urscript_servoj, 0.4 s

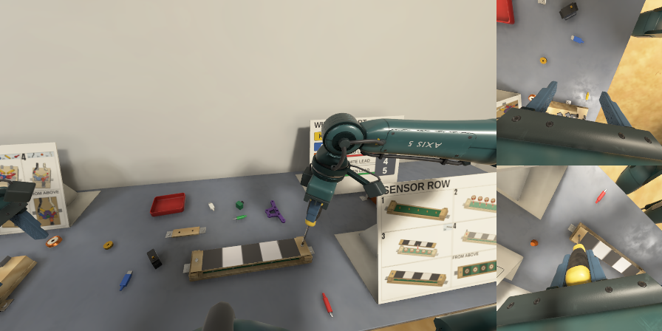R joints 112 57 -105 124 -78 86 -164, 369 -212 190, 0 1 -100, -75 66 1, 29. L joints 119 88 -105 123 -82 102 -55, 329 386 212, 0 0 -100, -100 0 0, 80. Torso joints 422. Base. Head -8 34. Camera 117 -12 519, 82 -11 -56, -14 -99 0
servoj([1.9583, 0.9912, -1.8374, 2.1624, -1.3610, 1.4933, -2.8601]) # right
rq_move(188) # right
servoj([2.0754, 1.5414, -1.8245, 2.1426, -1.4231, 1.7733, -0.9566]) # left
rq_move(69) # left
set_torso([0.422])
set_base([0.000, 0.000, 0.0000])
set_head([-0.1376, 0.6002])

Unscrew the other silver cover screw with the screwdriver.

servoj([1.9958, 0.9880, -1.8673, 2.1677, -1.3529, 1.4848, -2.1570]) # right
rq_move(255) # right
servoj([2.0750, 1.5424, -1.8250, 2.1435, -1.4239, 1.7725, -0.9569]) # left
set_head([-0.1369, 0.5986])
